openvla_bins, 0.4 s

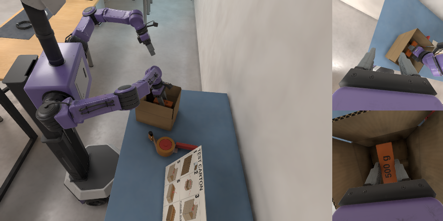R -17 -58 1238, 26 71 66, -31 71 -63, 40. L -87 -373 1236, 39 71 59, 13 59 -80, 66. Base. Camera 1054, 6 -65 -76

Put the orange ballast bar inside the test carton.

124 174 182 128 128 128 81 128 128 128 128 128 128 180 128 128 128
